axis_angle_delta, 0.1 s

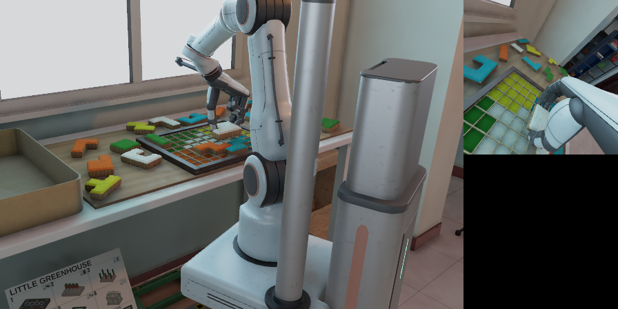R 448 -409 80, 0 1 -100, -27 -96 -1, 63, tips 21 23 177, 34 107 178, 9 108 178, -15 61 80, -31 59 73. Base. Camera -340 865 570, 47 -80 -37, -85 -52 4

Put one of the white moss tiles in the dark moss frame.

position: 0.1 0.0 -0.5; rotation: -0.92 -0.28 0.26 0.4; gripper: 4.9; thumb: 0.1 2.0 -0.3; index: -0.1 -1.1 -0.2; middle: 0.0 -1.0 -0.2; ring: 0.0 0.0 0.0; little: 0.1 0.0 0.0
base: 0.0 0.0 0.0
